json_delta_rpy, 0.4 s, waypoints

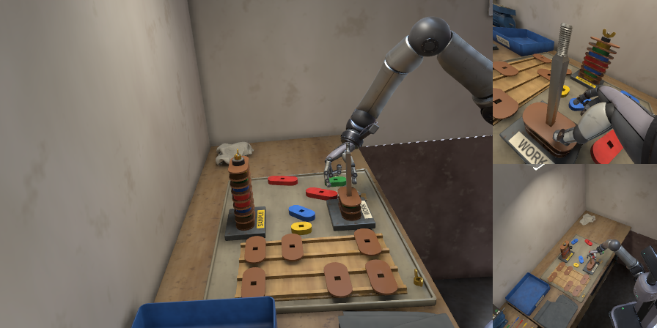R 367 -457 106, 33 42 -85, 79 -62 0, 39, tips 13 4 105, 13 74 105, 5 37 58, -8 34 52. Base. Camera 1226 199 622, -58 -72 -38, -74 66 -11

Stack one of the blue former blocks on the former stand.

{"arm": {"position": {"x": 44.7, "y": -48.9, "z": 19.8}, "rotation": {"roll": -4.0, "pitch": 2.3, "yaw": 19.7}, "thumb": {"thumb_x": -1.1, "thumb_y": 0.2, "thumb_z": 0.0}, "index": {"index_x": 0.1, "index_y": 0.3, "index_z": 0.0}, "middle": {"middle_x": 0.0, "middle_y": -0.4, "middle_z": 3.7}, "ring": {"ring_x": 0.0, "ring_y": -0.4, "ring_z": 3.0}}, "base": {"forward": 0.1, "left": 0.1, "turn_left": 0.0}}
